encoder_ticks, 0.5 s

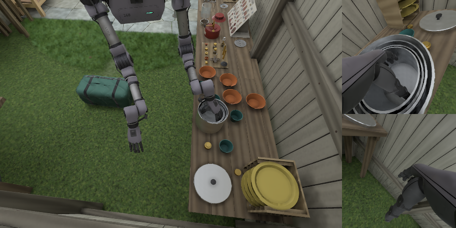R joints 25 -15 45 -27 -35 19, 606 -117 869, 1 -1 -100, 100 0 1, 96, tips 15 -12 123, 26 105 124, 5 106 125, -16 106 122, -40 102 103. L joints 7 7 80 -7 -60 52, 511 348 897, 4 -26 -97, -70 -69 15, 96, tips 15 0 126, 27 -117 118, 5 -118 119, -17 -117 115, -41 -108 98. Torso joints 642. Base. Camera 1019 31 1867, -50 7 -86, 16 99 -2
2332,1876,2564,1744,1644,2264,96,15,-12,123,26,105,124,5,106,125,-16,106,122,-40,102,103,2128,2127,2958,1971,1371,2644,96,15,0,126,27,-117,118,5,-118,119,-17,-117,115,-41,-108,98,642,0,0,2048

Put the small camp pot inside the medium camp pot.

2332,1877,2563,1745,1644,2264,96,15,-12,123,26,105,124,5,106,125,-16,106,122,-40,102,103,2138,2132,2932,1974,1387,2645,96,26,41,106,27,-110,122,5,-113,124,-17,-110,120,-45,-123,84,642,0,0,2048
